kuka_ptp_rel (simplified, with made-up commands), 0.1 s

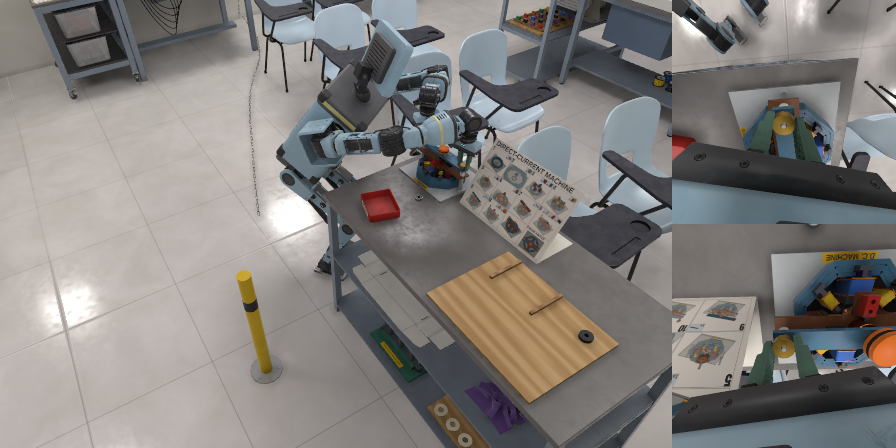R joints 146 11 -100 52 -71 98 153, 655 -115 140, 0 0 -100, -92 39 0, 27. L joints 141 18 -79 102 107 -101 -145, 447 25 139, 0 -1 -100, 79 61 0, 27. Torso joints 254. Base. Camera 956 -1867 1395, -34 66 -67, 91 42 -4

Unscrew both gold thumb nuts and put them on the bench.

R: PTP_REL {A1 -0.10, A2 -0.03, A3 0.71, A4 -0.19, A5 -0.52, A6 0.49, A7 -10.05}
R: GRIP(16.9)
L: PTP_REL {A1 1.72, A2 0.17, A3 -1.78, A4 0.01, A5 1.11, A6 1.43, A7 9.61}
L: GRIP(16.9)
SET_torso({t1 -0.8})
